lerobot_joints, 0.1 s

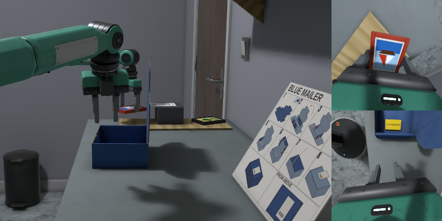R joints 99 52 -87 105 -74 86 -45, 569 -219 1035, 1 25 -97, 99 14 5, 36. L joints 90 59 -89 80 90 -91 58, 649 466 936, 0 0 -100, -60 80 0, 90. Torso joints 578. Base. Camera 595 -1291 1255, 12 98 -19, 99 -11 2
{"right_j1.pos": 99.0, "right_j2.pos": 52.0, "right_j3.pos": -86.7, "right_j4.pos": 104.6, "right_j5.pos": -73.9, "right_j6.pos": 86.3, "right_j7.pos": -44.6, "right_grip.pos": 32, "left_j1.pos": 90.2, "left_j2.pos": 58.9, "left_j3.pos": -89.1, "left_j4.pos": 80.5, "left_j5.pos": 89.7, "left_j6.pos": -90.9, "left_j7.pos": 58.1, "left_grip.pos": 82, "t1.pos": 578.3, "forward.pos": 0.0, "left.pos": 0.0, "turn_left.pos": 0.0}

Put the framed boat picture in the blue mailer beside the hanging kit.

{"right_j1.pos": 99.1, "right_j2.pos": 51.9, "right_j3.pos": -86.7, "right_j4.pos": 104.3, "right_j5.pos": -73.8, "right_j6.pos": 86.5, "right_j7.pos": -44.7, "right_grip.pos": 32, "left_j1.pos": 93.2, "left_j2.pos": 57.7, "left_j3.pos": -88.3, "left_j4.pos": 83.5, "left_j5.pos": 91.2, "left_j6.pos": -94.6, "left_j7.pos": 61.1, "left_grip.pos": 78, "t1.pos": 576.8, "forward.pos": -0.2, "left.pos": 0.0, "turn_left.pos": 0.0}
